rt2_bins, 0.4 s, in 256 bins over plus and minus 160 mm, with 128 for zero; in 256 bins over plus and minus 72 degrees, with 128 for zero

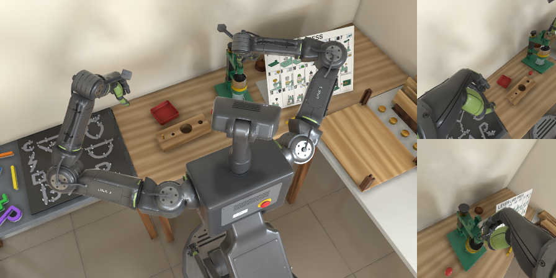R 499 -256 290, 24 14 -96, 43 -90 -3, 0, tips 15 39 124, 24 58 126, 6 48 121, -10 43 56, -22 42 51. L 398 226 411, -6 -25 -97, -96 26 -1, 35, tips 16 -21 125, 21 -72 125, 5 -72 125, -13 -72 122, -27 -75 109. Base. Camera -429 274 1309, 52 -21 -83, -41 -91 -3

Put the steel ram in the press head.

0 128 128 119 128 128 128 255 128 128 128 128 128 128 128 128 128 128 128 128 128 128 128 128 128 128 128 128 128 160 128 128 128 128 128 128 128 128 128 128 128 128 128 128 128 128 128 128
